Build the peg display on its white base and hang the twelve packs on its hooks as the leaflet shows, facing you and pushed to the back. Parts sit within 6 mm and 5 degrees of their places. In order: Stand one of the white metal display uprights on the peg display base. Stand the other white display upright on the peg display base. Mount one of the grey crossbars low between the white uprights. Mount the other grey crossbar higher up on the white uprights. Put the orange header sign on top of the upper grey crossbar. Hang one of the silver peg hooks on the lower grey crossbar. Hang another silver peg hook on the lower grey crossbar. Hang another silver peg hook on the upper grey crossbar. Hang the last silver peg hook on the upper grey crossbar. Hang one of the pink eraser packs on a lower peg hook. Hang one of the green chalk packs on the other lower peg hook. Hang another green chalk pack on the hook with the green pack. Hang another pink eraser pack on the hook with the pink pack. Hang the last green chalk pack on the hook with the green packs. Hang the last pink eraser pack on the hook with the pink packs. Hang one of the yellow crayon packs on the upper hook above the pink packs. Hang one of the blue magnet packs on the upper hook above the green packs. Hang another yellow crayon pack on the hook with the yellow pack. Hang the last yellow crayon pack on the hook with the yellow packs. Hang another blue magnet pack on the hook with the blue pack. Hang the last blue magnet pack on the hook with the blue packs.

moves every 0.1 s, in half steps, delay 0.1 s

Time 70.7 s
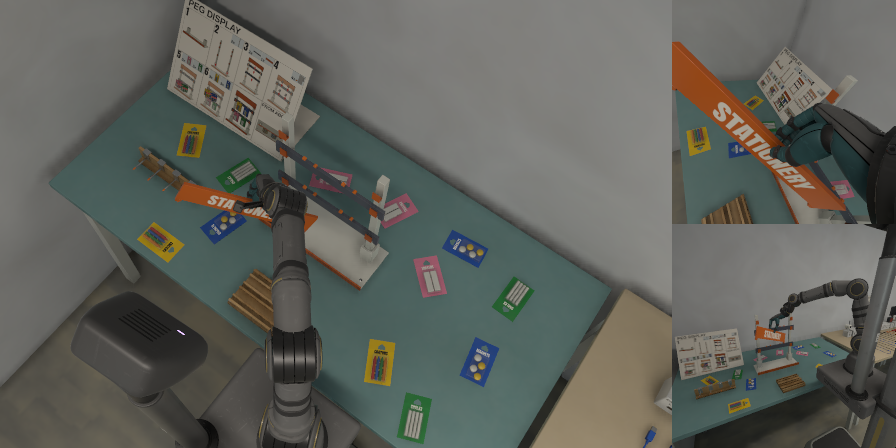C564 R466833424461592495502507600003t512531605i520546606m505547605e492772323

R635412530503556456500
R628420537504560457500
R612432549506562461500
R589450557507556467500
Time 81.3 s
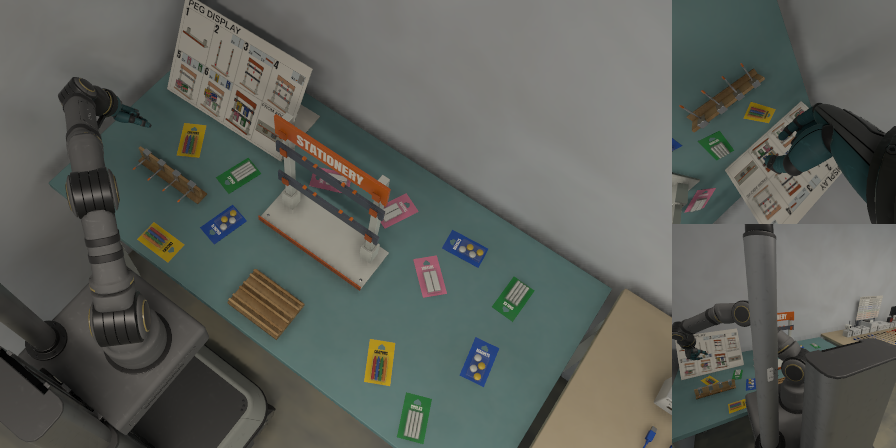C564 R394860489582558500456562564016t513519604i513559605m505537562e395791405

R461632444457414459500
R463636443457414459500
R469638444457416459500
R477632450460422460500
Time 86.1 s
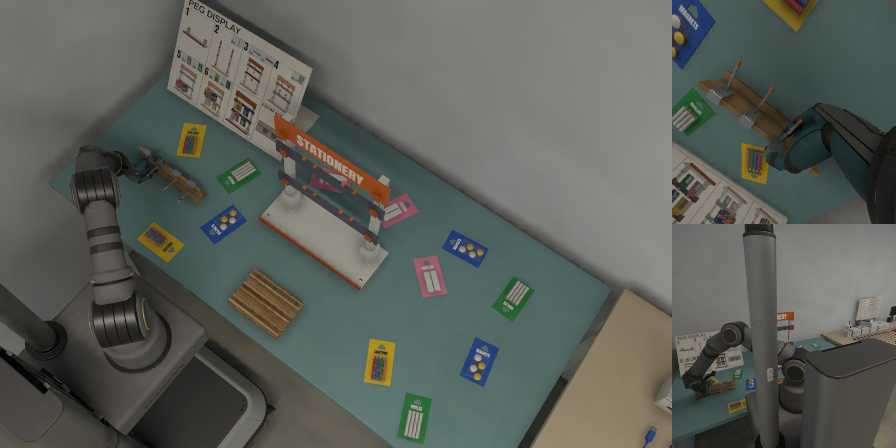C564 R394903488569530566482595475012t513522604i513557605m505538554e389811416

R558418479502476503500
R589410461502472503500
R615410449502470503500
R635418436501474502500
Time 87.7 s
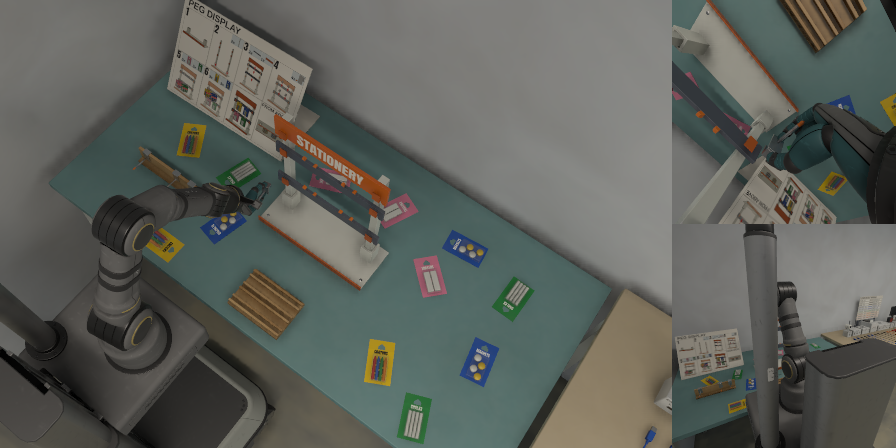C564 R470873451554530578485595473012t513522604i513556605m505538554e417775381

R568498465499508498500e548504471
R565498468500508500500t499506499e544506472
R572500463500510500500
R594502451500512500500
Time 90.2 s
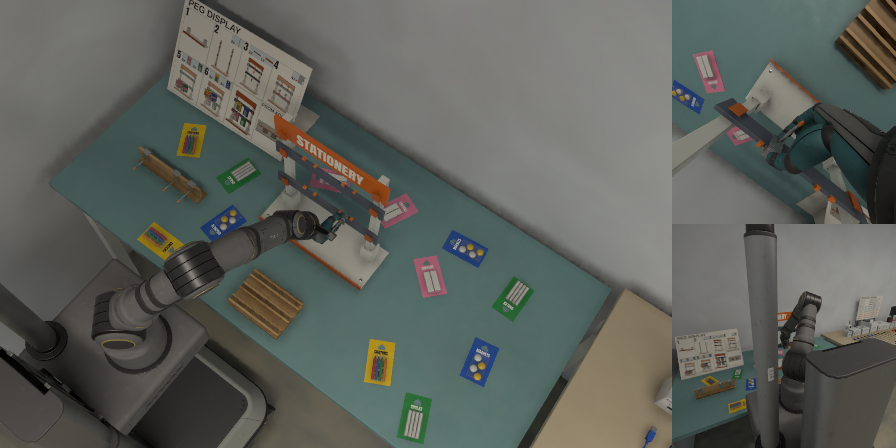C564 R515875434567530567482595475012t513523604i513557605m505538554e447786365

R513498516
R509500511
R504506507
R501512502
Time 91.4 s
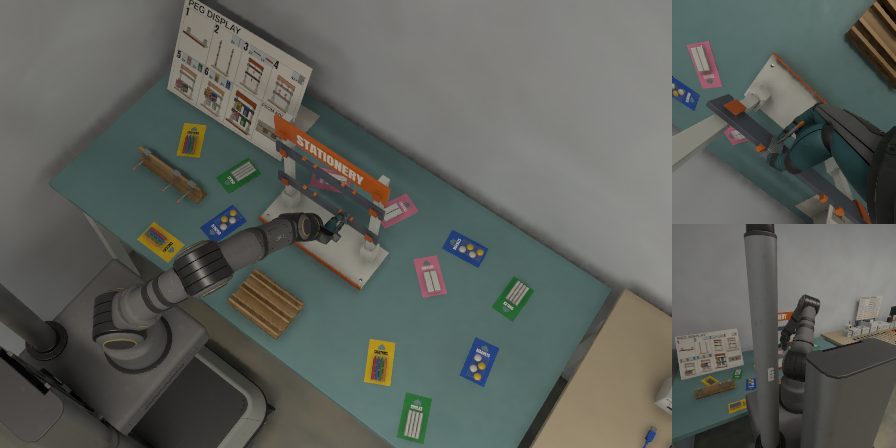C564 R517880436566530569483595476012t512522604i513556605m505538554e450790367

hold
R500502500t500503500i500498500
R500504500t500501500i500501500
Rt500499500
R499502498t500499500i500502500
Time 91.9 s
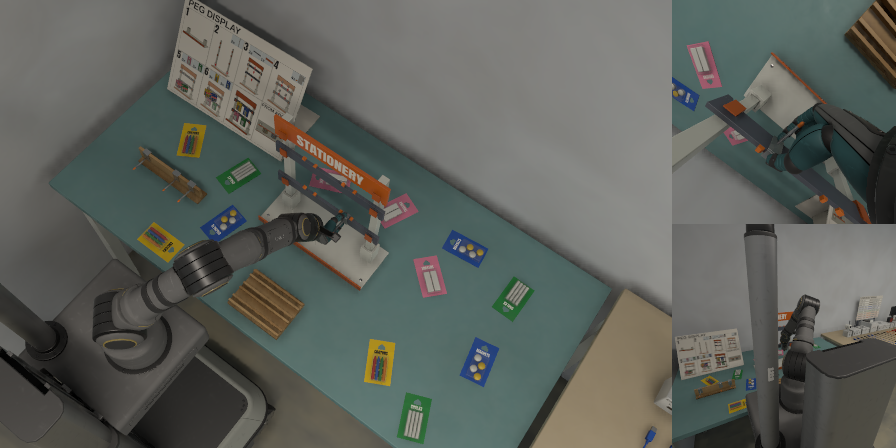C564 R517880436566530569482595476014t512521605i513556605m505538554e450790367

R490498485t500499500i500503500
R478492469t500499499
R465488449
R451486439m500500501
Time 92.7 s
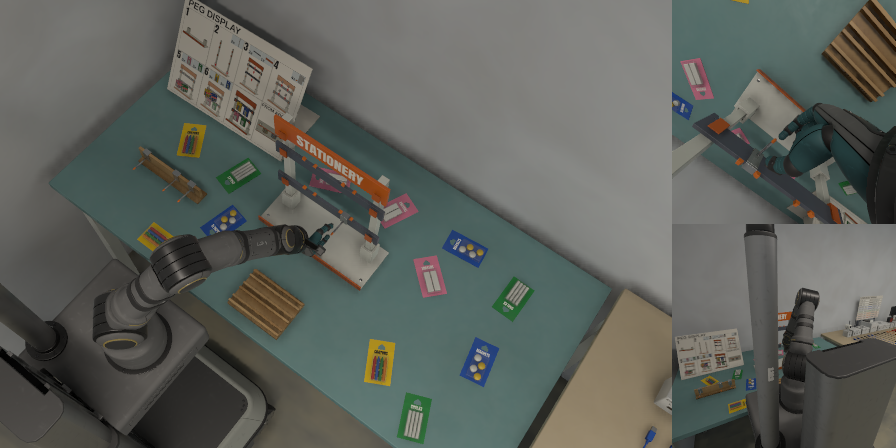C564 R507878427567531568480595476018t512518604i513560605m505537557e441782366

R368516576497514521500m500499503
R359524580494514520500t501500500m500499502
R353532574491512520500e452496566
R351538568489510516500m500500501e459504565
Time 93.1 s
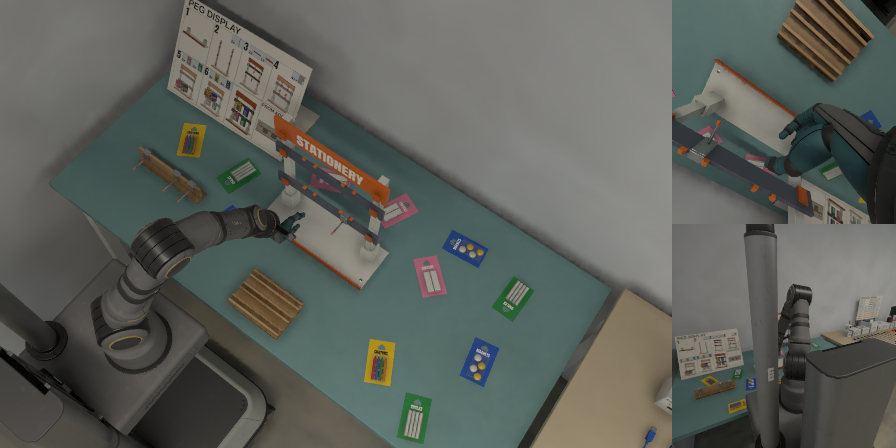C564 R488880436568539562469592477019t512517604i513561605m505536561e433778373

R350546559486508516500e464510566
R348550553486506511500e469516566
R348554546485504510500e469522570
R347558540484502505500e467528574
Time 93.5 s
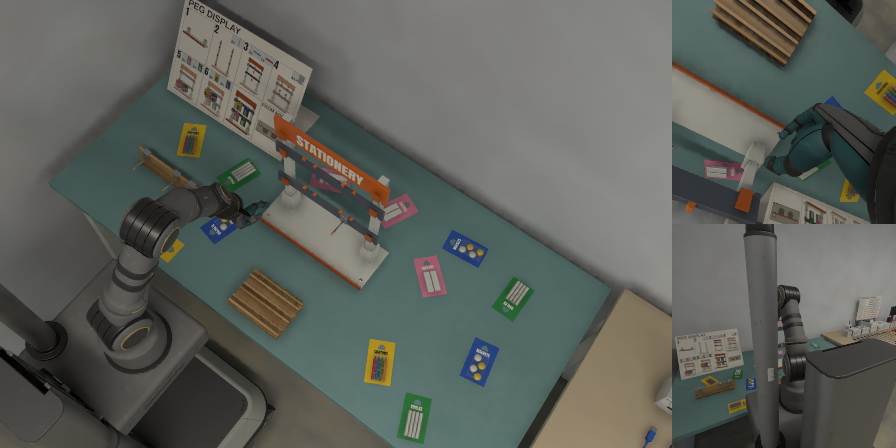C564 R464887446567549556459587473019t513517604i513561605m505536562e427779383

R346562535486500500500
R347564528487498494500
R347564525490496488500
R348562520495492482500
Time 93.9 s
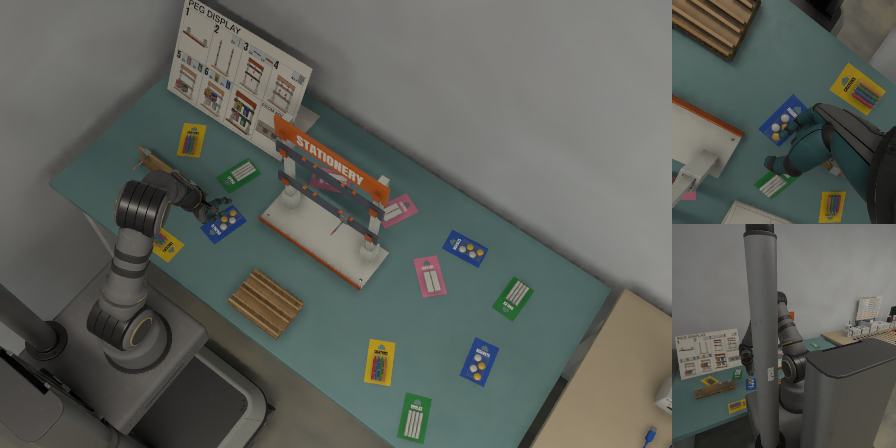C564 R440896452567553551459584466019t513517604i513561605m505536562e420784395

R357550519504488476500
R371538517513486475500
R397528521521484477500
R422524527523484480500
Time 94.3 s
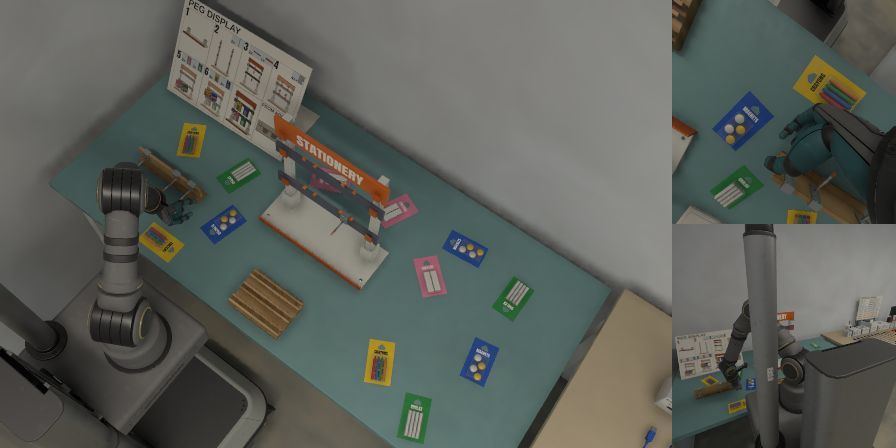C564 R419904455570548553468587463019t513517604i513561605m505536562e407792407

R455520527522488486500
R479514526518492491500
R496508517
hold
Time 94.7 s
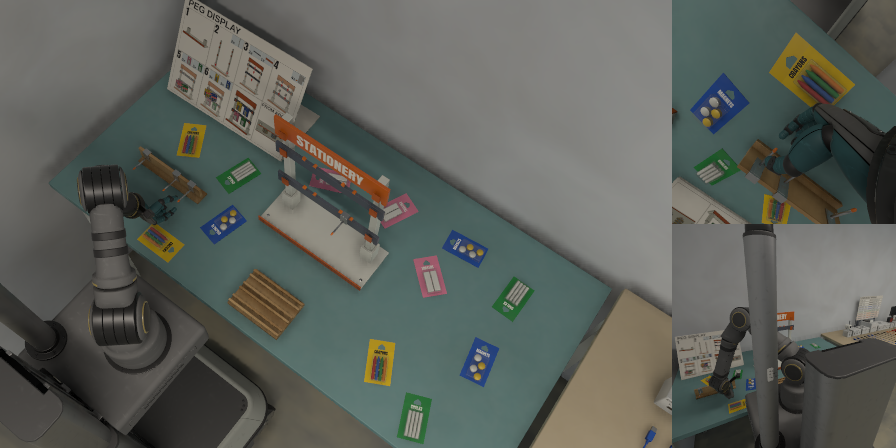C564 R407908459570532564481594473019t513517604i513561605m505536562e397798411

R502500503503498501500
hold
R502500499
hold
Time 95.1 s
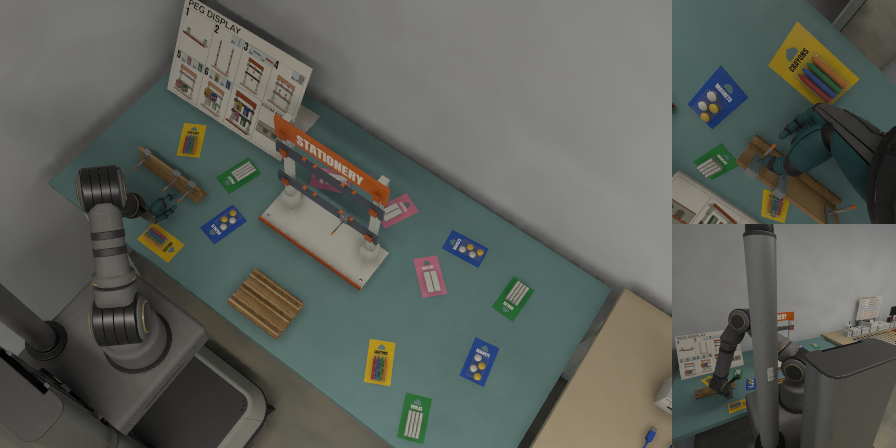C564 R406908461569530565482595475019t513517604i513561605m505536562e396799411

hold
R514502515
R524502530
R538506547
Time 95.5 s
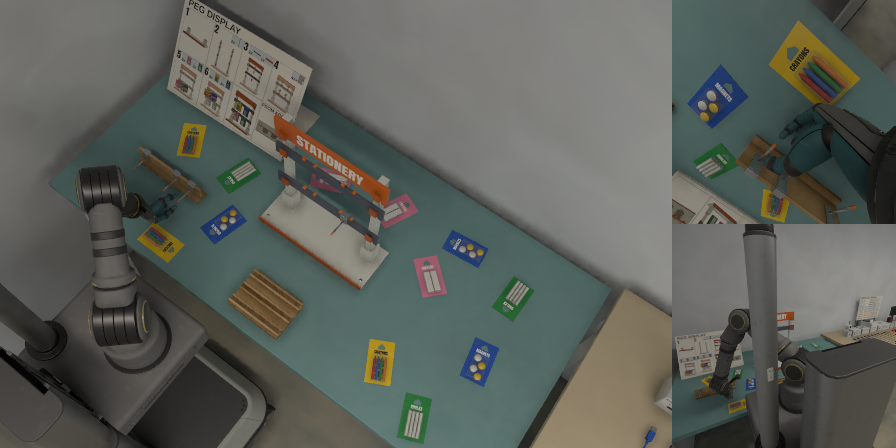C564 R407909461569530566482595475019t513517604i513561605m505536562e396799411

R542508554
R540508550
R533506540
R522502526
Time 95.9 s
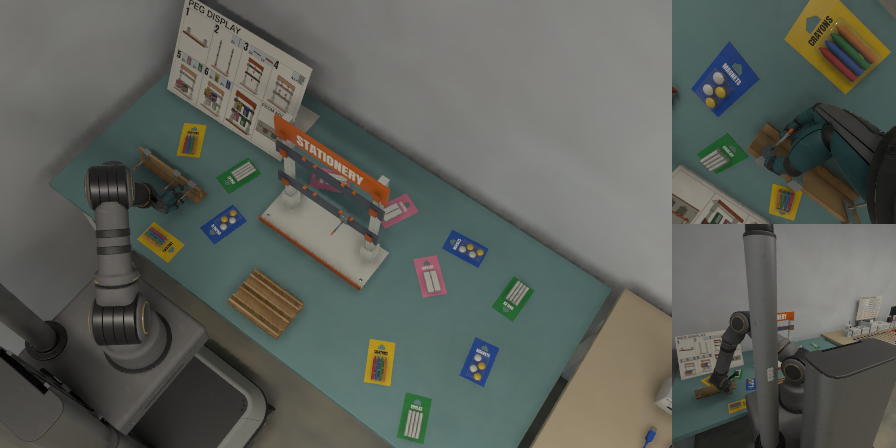C564 R413910469569530565482595475019t513517604i513561605m505536562e399802413

R514500515
R507500507
R504500502
hold
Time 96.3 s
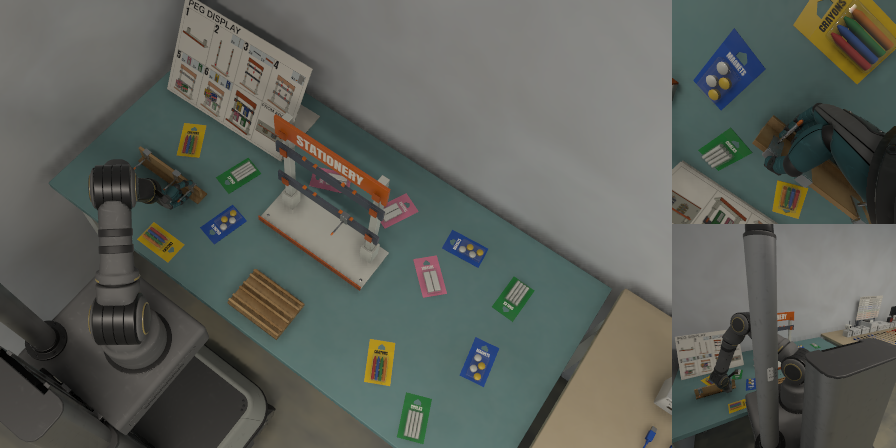C564 R415910472569530566482595475019t513517604i513561605m505536562e401803414

hold
Rt500504500i500496500
hold
Rt500504500
Rt500503500i500496500
Rt500498500
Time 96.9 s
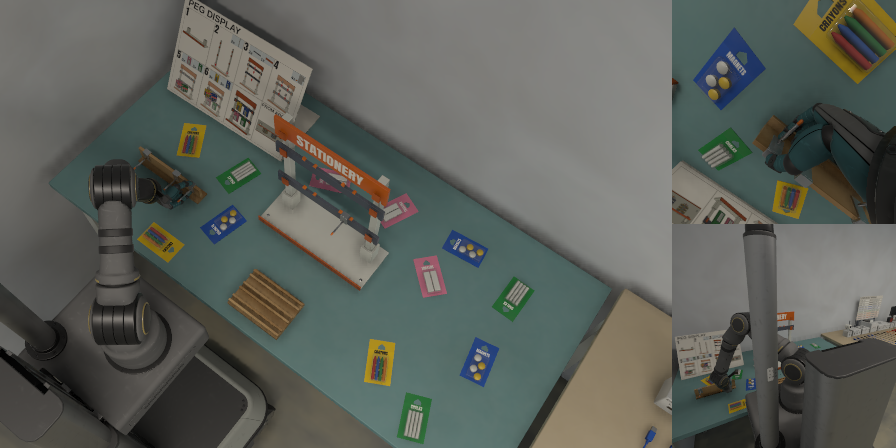C564 R415910472569530566482595475014t513520604i513558605m505536562e401803414

Ri500498500
Rt500503499i500497499
Rt500507499i500495499m500500497
hold
Ri501495499
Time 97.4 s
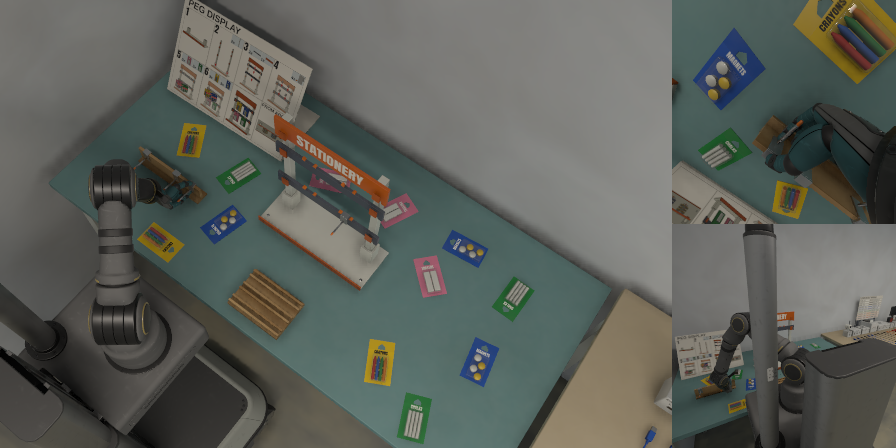C564 R415910472569530566482595475013t513520604i513556605m505536562e401803414

Rt500506499i501494498m500500497
Ri501493498
Rm500500497
Rm500500497
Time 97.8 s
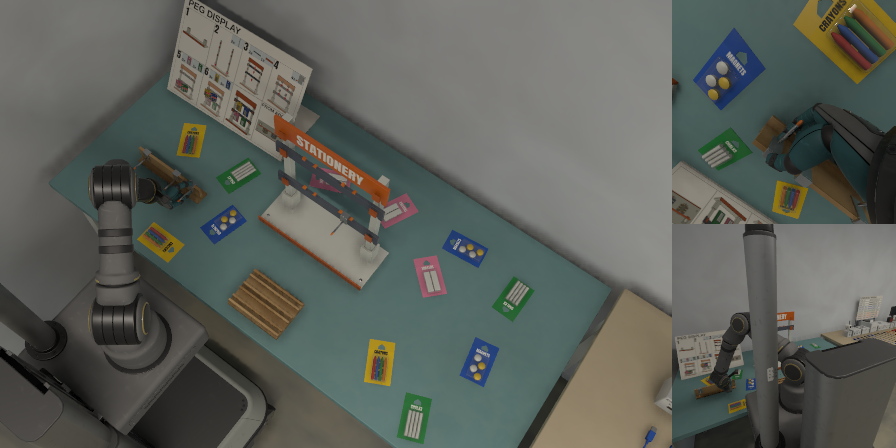C564 R415910472569530566482595475012t513521604i513556605m505536557e401803414

hold
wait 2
R503498498
hold
hold
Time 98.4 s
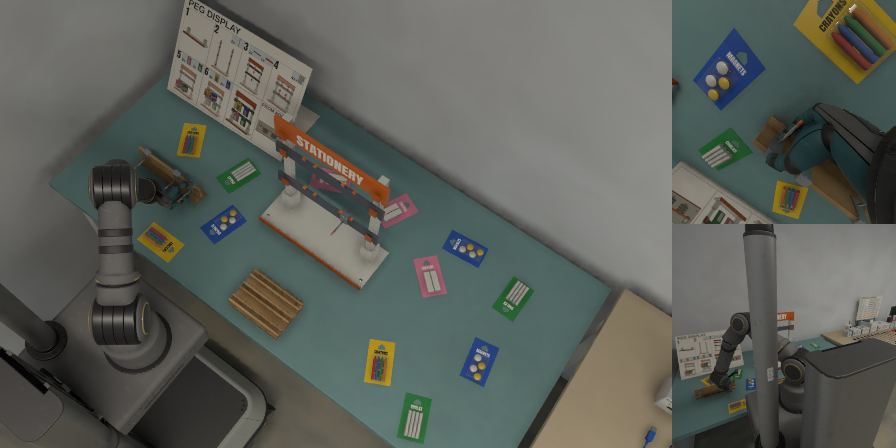C564 R415910472569530566482595475012t512521604i513556605m505536555e400803414

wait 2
R503488501
R502478499
R502468499
R503462498
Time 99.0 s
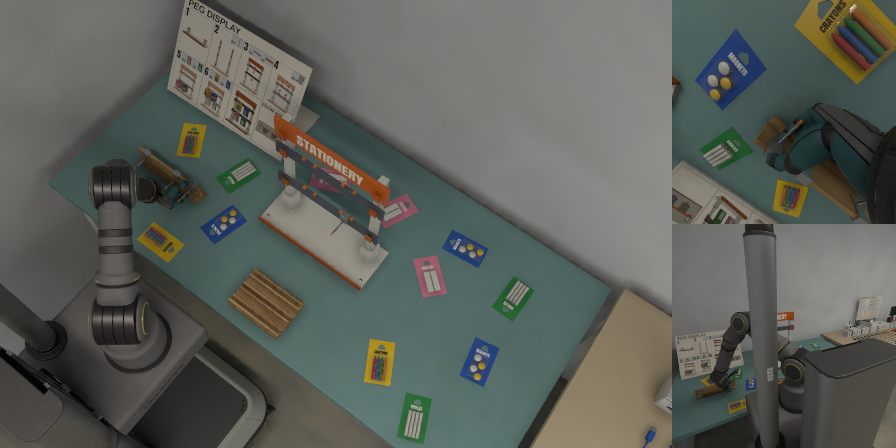C564 R415909472569530566482595475012t512521604i513556605m505536555e401802414

R509456496498500501500
R522450490495502503500
R555446481493502507500
R590442470490504511500
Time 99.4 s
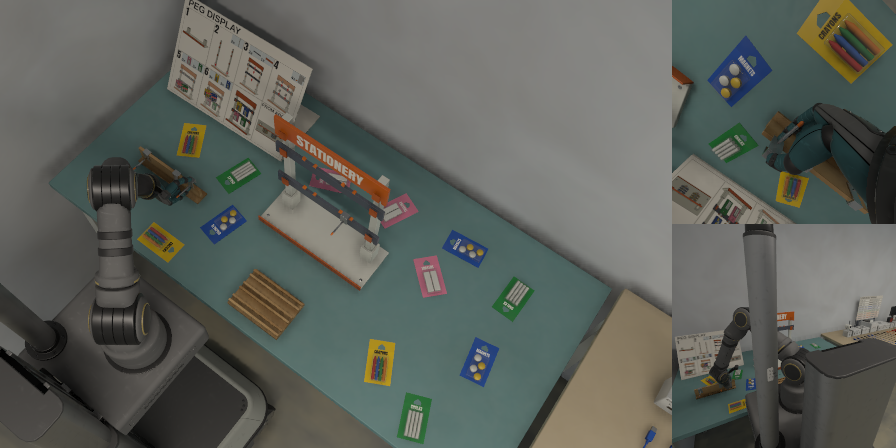C564 R416903472569531565482595474012t512521604i513556605m505536555e402797411

R624442460492504513500
R644444450494504513500
R652446444498502511500
R656448442
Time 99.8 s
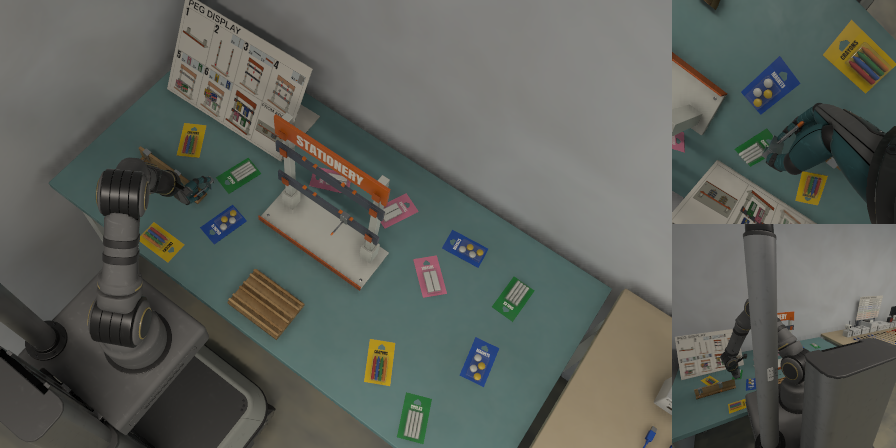C564 R432894466568538562475592470012t512521604i513556605m505536555e411788402

R656450439502500503500
R656450439504500500500
R656450439507500496500
R652450440507498493500
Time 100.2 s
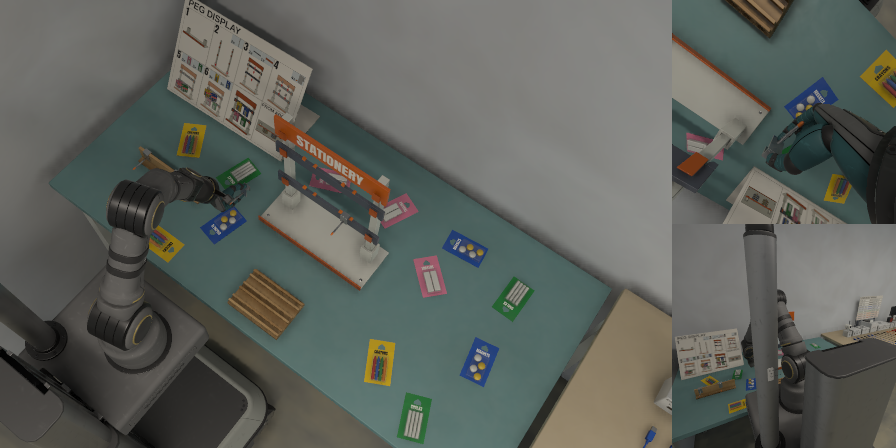C564 R457886457567540563472592471012t512521604i513556605m505536555e419781391

R642452444505498490500
R629456450504498488500
R611466469504500488500
R591474489502500489500
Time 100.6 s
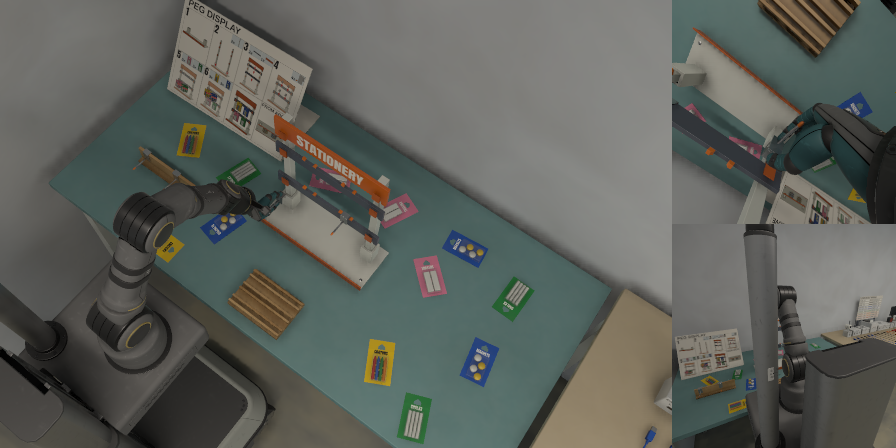C564 R479879448568535565477594474012t512521604i513556605m505536555e425779383

R565486508502500492500
R542492518t502507499i501494499m500501499
R523496516
hold
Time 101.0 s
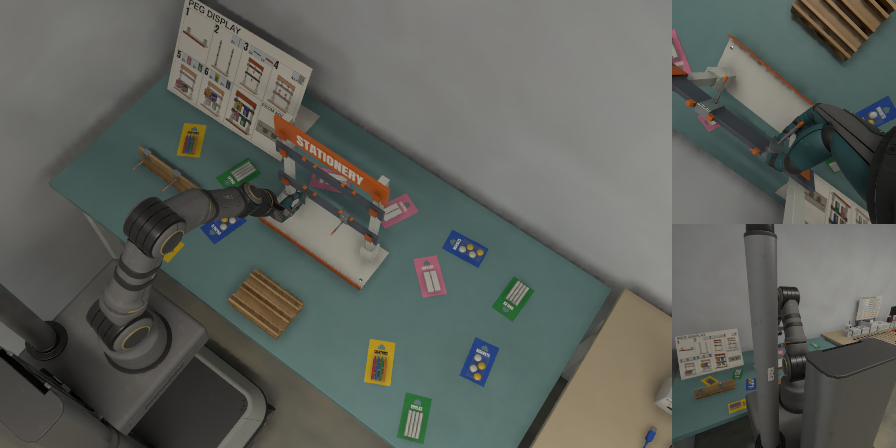C564 R492876448570531565481595475012t513521604i513556605m505537555e429780382

hold
hold
Rt499506499
hold
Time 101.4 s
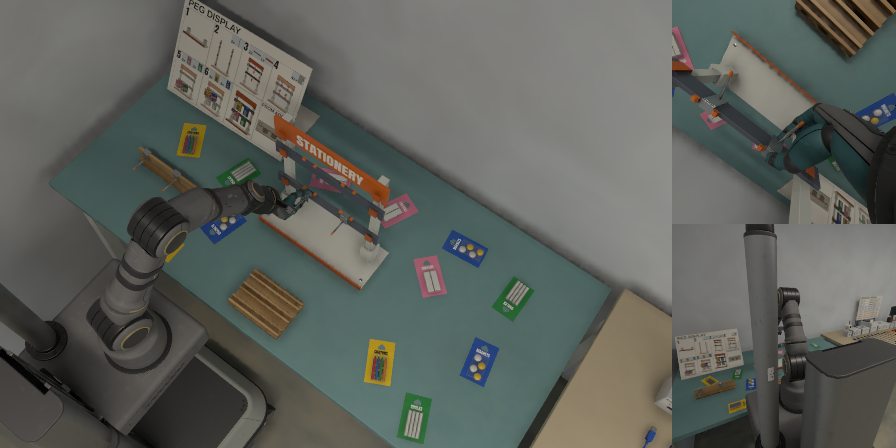C564 R493875449570531565482595475012t514522604i513556605m505537554e430781383

R502500503501496502500
R507498510503490501500
R511498517503488501500
R516498521
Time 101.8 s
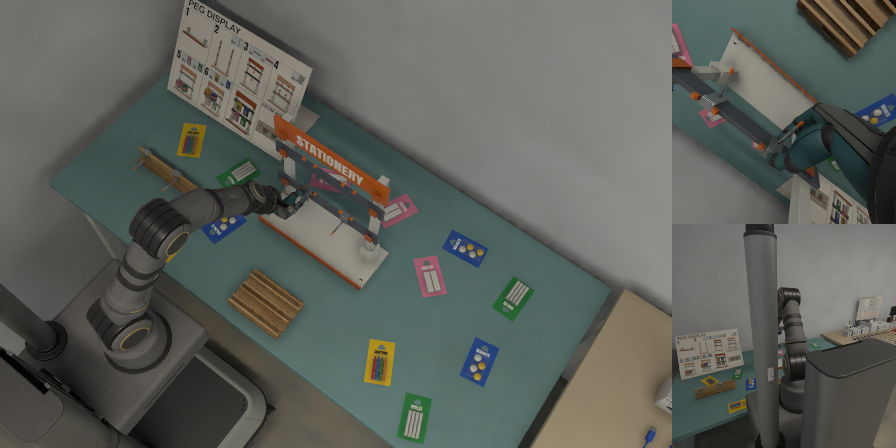C564 R493875450568530567482595475012t513522605i513556605m505537554e431781382

R515500519
R511500514
R507504507
R502508503
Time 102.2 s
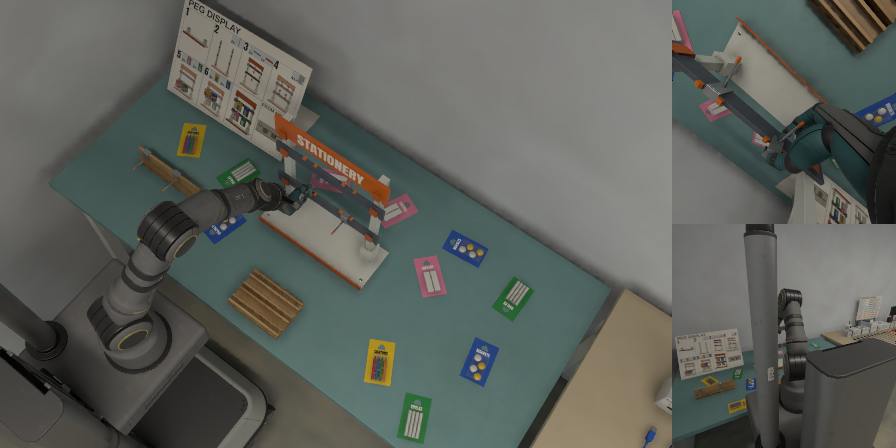C564 R495875453566530569483595475012t512522605i513556605m505537554e434783382

R501516502
R500522500
R502524499
R501522497
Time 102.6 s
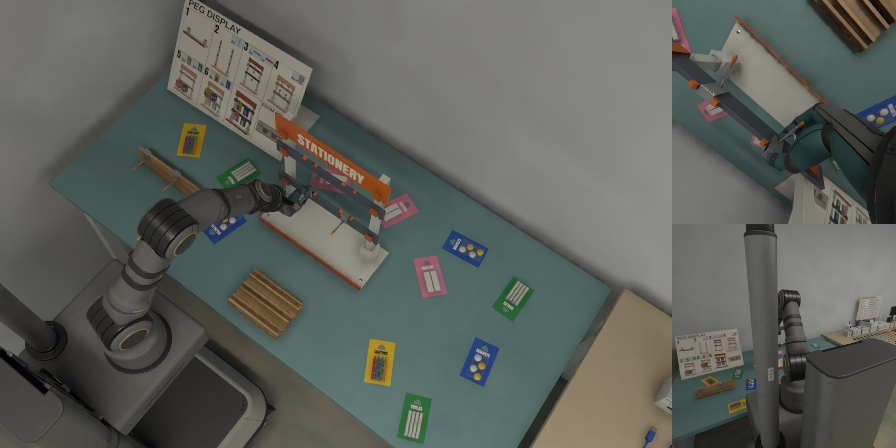C564 R495878453566530569483595475012t512522605i513556605m505537554e434783383

R501516497
R499510498
hold
hold
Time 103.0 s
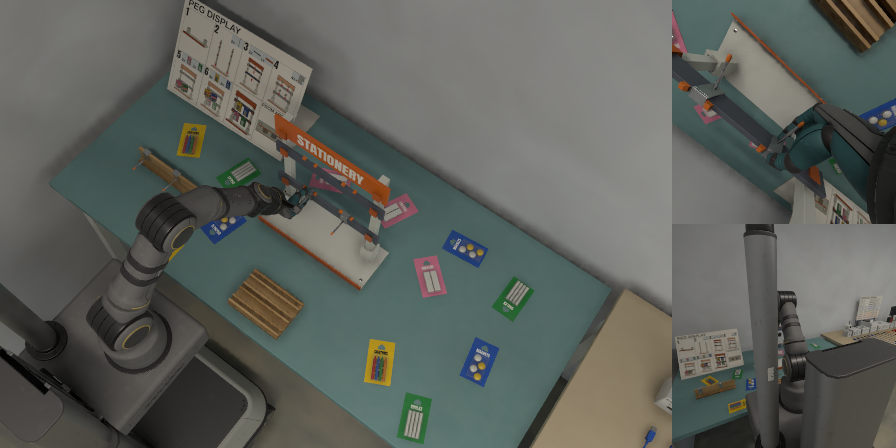C564 R495880453566530569483595475012t513522605i513556605m505537554e433784387

Rt501506499
hold
hold
hold
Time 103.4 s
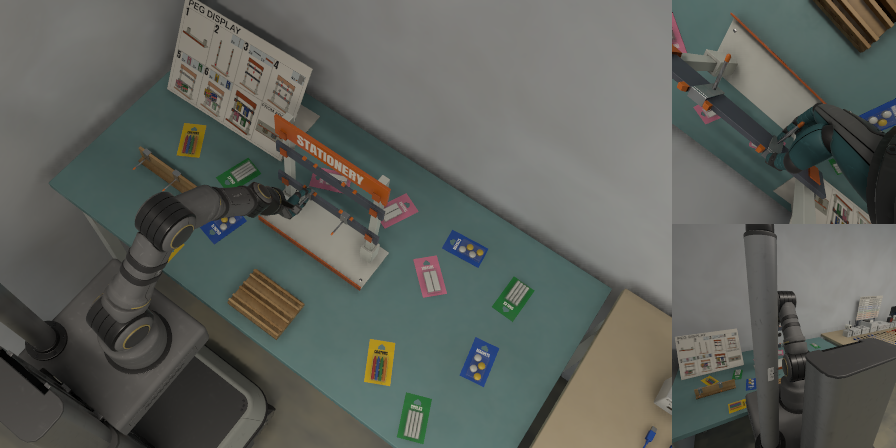C564 R495880453566530569483595475013t513521605i513555605m505537554e432784387

R502502499
hold
hold
R500502500
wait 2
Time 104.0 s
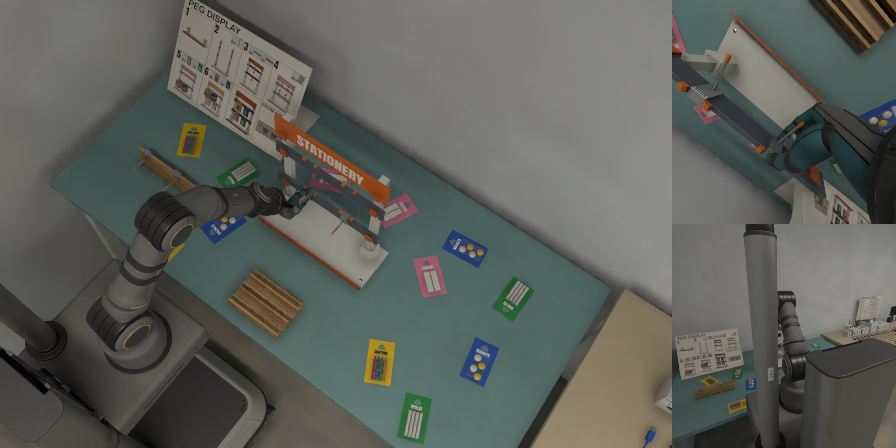C564 R495880452566530569483595475013t513521605i513555605m505537554e432784387

hold
R503502501t500506498i500497499
R503504501t500502500i500499500
Rt500499500i500501500
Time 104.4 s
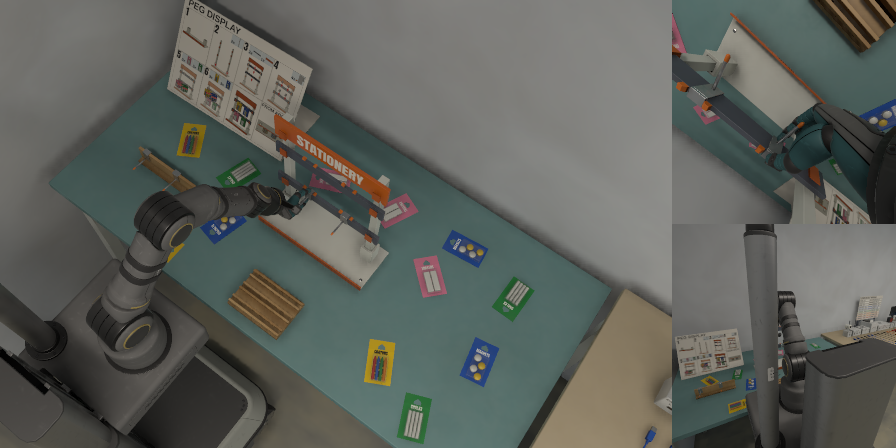C564 R495881452566530569483595475013t513521605i513555605m505537554e432784388

R500502500t500499500i500502500
R496500493t500499500i500503500
R491496487t500499500i500503500
R487496480t500498500i500503500
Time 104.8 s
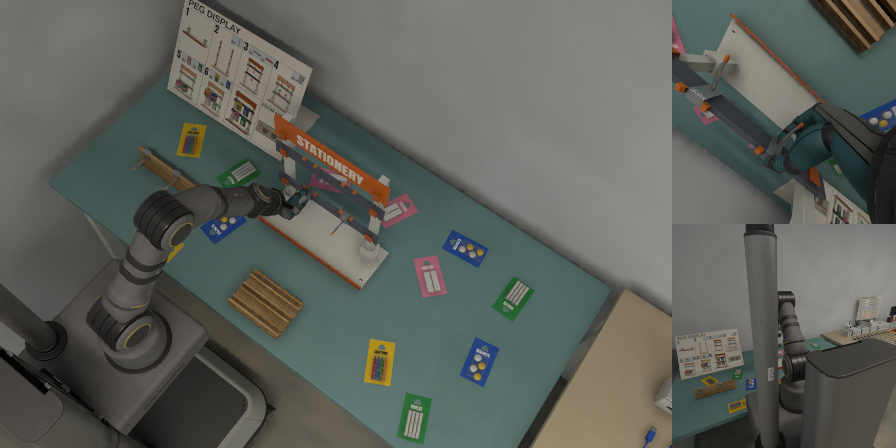C564 R494881452566530569483595475017t513518605i513557605m505537554e432784388

R486496478
R483496478t500499500i500502500m500499503
R483496478m500499506
R480494473m500499506
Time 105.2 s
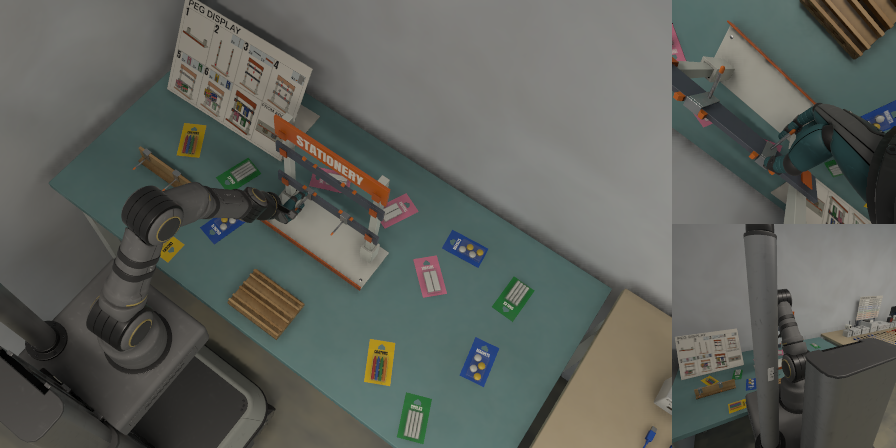C564 R492880449566530569483595475019t513517605i513560605m505537555e427783389

R476492466t500501499i500501500m500500505
R463490457497500499500
R446492457493502500500t500501500m500500502
R413502475486504500500
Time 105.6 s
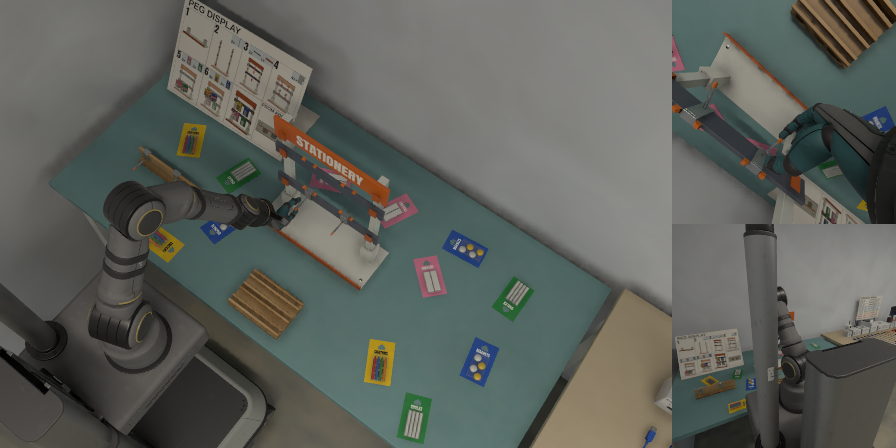C564 R487879443566530569483595475019t513517604i513561605m505536561e419781391

R382512502478506500500
R356524529475506497500
R346532545473506496500e435508521
R343538552477506494500
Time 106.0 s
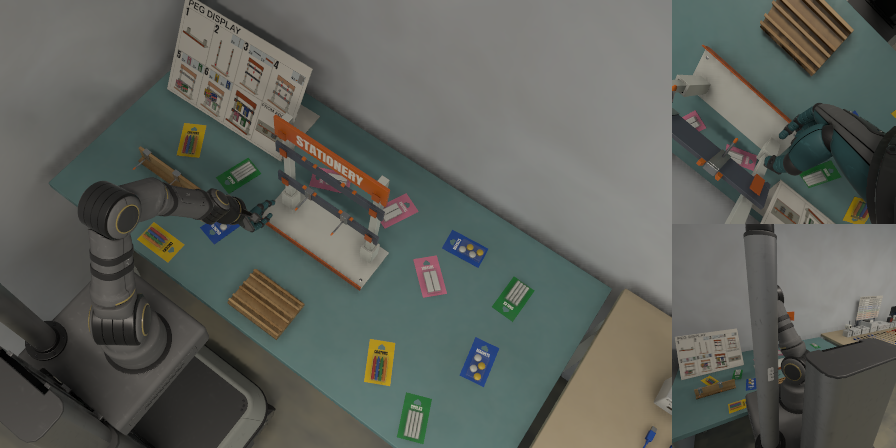C564 R469881443568537564483592465019t513518605i513561605m505536562e408778389

R342540554481506493500
R344542553488504493500
R344546553493502493500
R345550551498500494500
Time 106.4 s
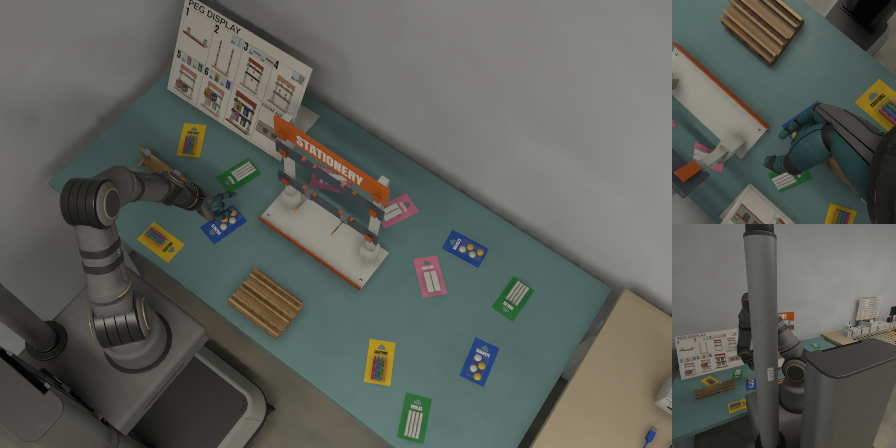C564 R445887452571540558485589456018t513518605i513561605m505536562e398782395

R345554551501498494500
R347558547508498497500
R349560543512496500500
R359558536517498504500
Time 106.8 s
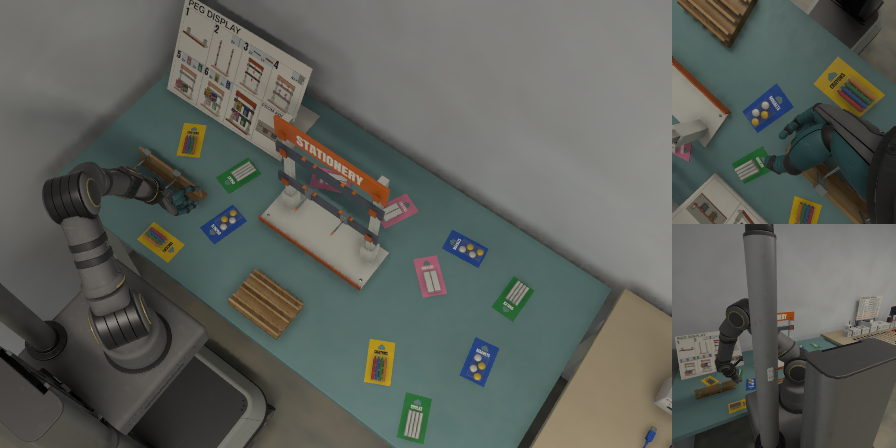C564 R420896460572537558488590457018t513518605i513561605m505536562e386790401

R375554531520498506500e421558506
R397550529523498509500
R422542527524498511500
R452532526521500510500
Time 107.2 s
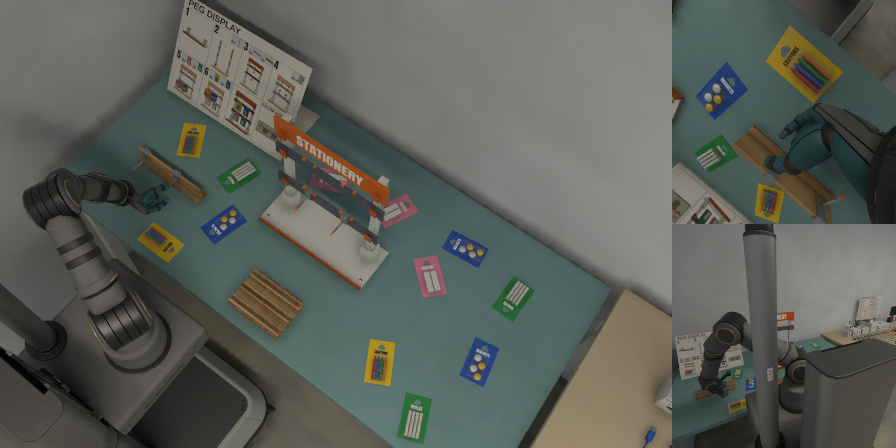C564 R400905465571533563486593467018t513518605i513561605m505536562e374799403

R479522523515500509500
R496512517
R504506509
hold
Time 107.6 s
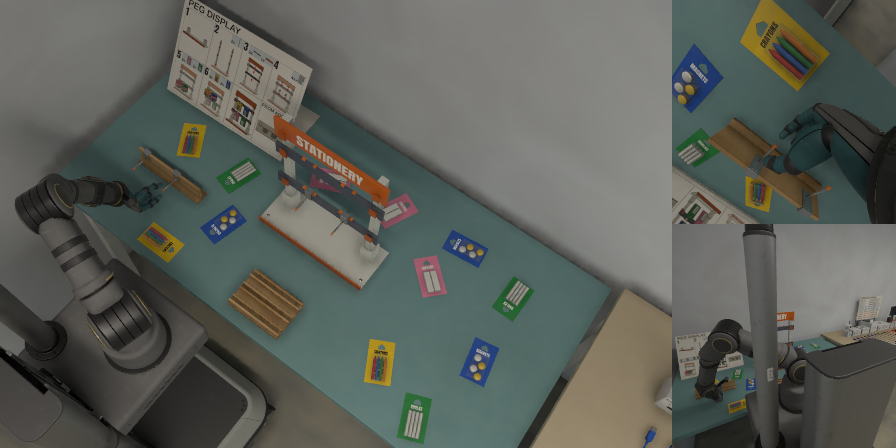C564 R396908469569530565482595475018t513518605i513561605m505536562e369804403

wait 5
R502498499
hold
hold
R513500513
R524502530
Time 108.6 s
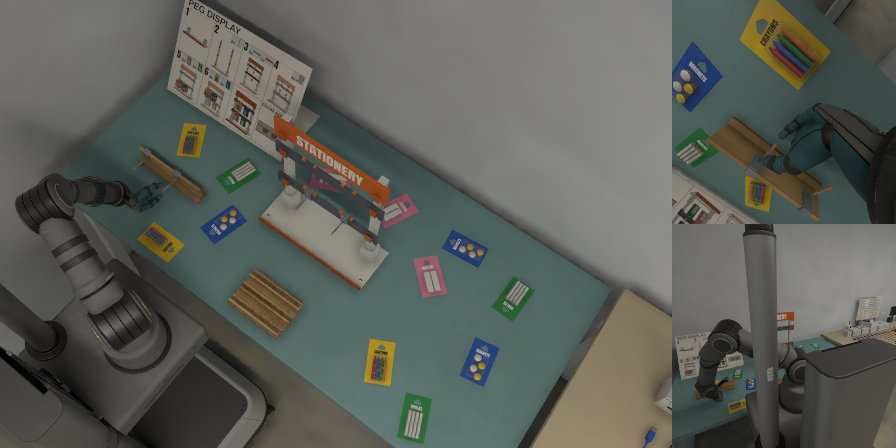C564 R396908469569530565482595475018t513518605i513561605m505536562e369804403

R538506547
R542508554
R540508550
R532506541
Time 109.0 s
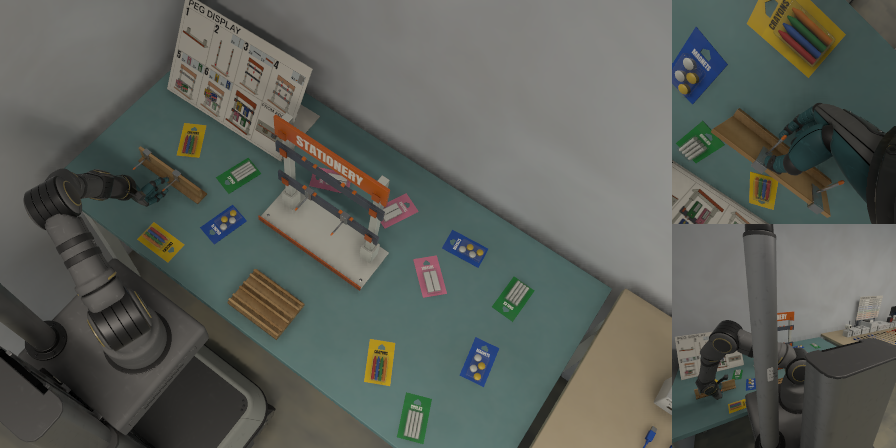C564 R400909474569530565482595475018t513518605i513561605m505536562e372806407

R521502529
hold
R507500507
hold
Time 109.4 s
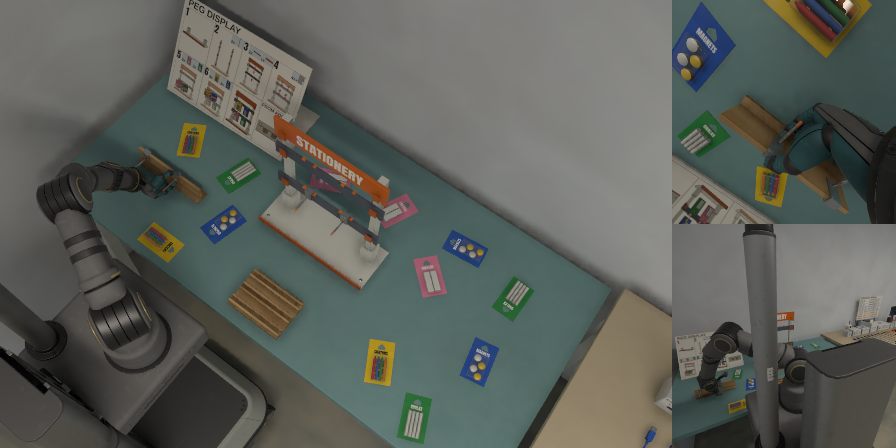C564 R404910480569530565482595475018t513518605i513561605m505536562e376809410

hold
hold
Rt500506500i500496500
hold
Rt500506500
